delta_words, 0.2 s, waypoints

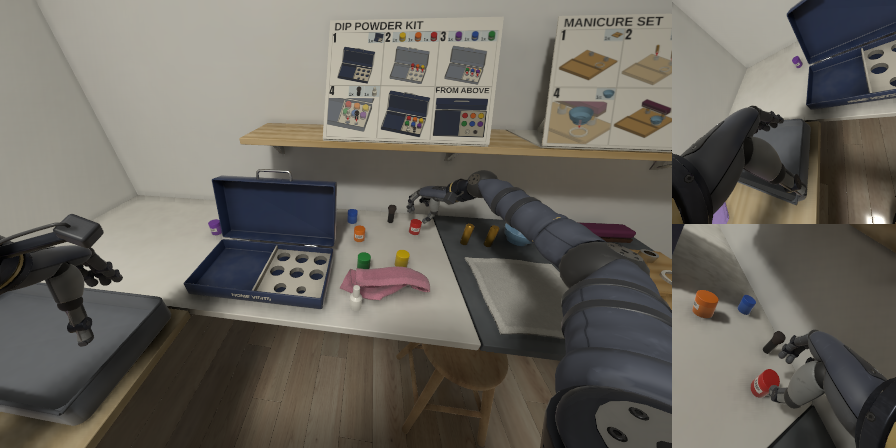R 282 421 685, -16 97 20, -59 -26 77, 45, tips 15 17 124, 23 78 125, 6 77 125, -10 40 65, -21 39 59. L -365 304 233, 0 100 0, 40 0 -91, 96, tips 15 12 123, 21 -106 124, 4 -106 125, -13 -107 122, -28 -104 102. Base. Head -24 34. Camera 498, 0 56 83, 100 0 0

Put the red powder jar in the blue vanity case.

R right 0 tipaway 0 open 8t500495500i500502500m500503500r500500502l500499501 L right 0 E500500
